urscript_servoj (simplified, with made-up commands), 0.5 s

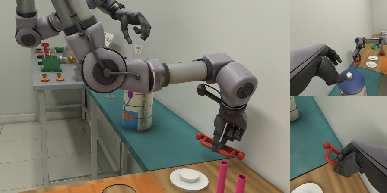R joints 19 2 76 24 -79 -35, 516 -217 62, -24 2 -97, 78 60 -19, 6, tips 15 35 124, 21 57 126, 5 56 125, -12 41 57, -27 39 53. L joints -6 31 138 68 -68 -3, 400 161 325, 3 -53 -85, -73 57 -38, 37, tips 15 -21 124, 23 -73 126, 5 -72 125, -11 -40 66, -27 -37 59. Torso joints 610. Base. Camera 40 -828 414, 36 89 -28, 93 -37 5
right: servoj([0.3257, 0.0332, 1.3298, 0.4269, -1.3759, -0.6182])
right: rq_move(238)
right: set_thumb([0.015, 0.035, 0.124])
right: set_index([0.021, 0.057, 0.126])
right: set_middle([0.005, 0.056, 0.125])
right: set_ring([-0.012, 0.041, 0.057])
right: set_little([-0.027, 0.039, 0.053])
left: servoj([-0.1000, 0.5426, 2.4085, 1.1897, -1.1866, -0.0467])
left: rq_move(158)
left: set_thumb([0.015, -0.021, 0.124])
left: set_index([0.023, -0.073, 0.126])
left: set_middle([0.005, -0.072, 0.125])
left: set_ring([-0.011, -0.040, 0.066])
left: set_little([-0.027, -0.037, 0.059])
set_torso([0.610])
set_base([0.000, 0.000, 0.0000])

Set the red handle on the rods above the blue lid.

right: servoj([0.4074, 0.0067, 1.3185, 0.3449, -1.6498, -0.2553])
right: rq_move(255)
right: set_thumb([0.017, 0.047, 0.121])
right: set_index([0.020, 0.049, 0.123])
right: set_middle([0.005, 0.051, 0.122])
right: set_ring([-0.012, 0.043, 0.056])
right: set_little([-0.027, 0.040, 0.051])
left: set_thumb([0.015, -0.020, 0.125])
left: set_index([0.023, -0.072, 0.126])
left: set_middle([0.005, -0.071, 0.125])
set_base([0.000, 0.000, -0.0001])
